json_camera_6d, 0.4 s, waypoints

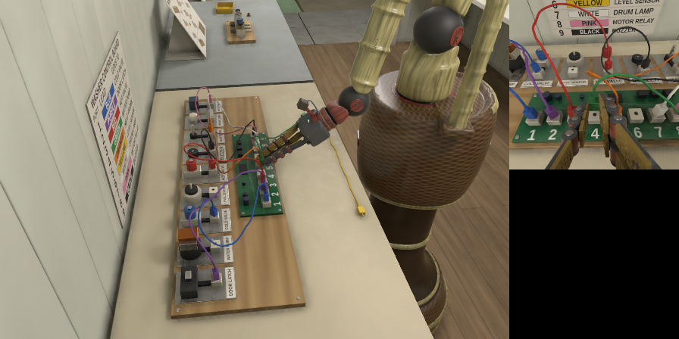R 42 -36 1199, -80 52 29, -11 -61 78, 16. Base. Camera 807, -1 -79 -62
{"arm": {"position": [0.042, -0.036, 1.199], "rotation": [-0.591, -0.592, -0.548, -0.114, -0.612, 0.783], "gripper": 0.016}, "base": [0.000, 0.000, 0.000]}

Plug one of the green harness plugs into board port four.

{"arm": {"position": [0.040, -0.030, 1.204], "rotation": [-0.591, -0.592, -0.548, -0.113, -0.612, 0.783], "gripper": 0.000}, "base": [0.000, 0.000, 0.000]}
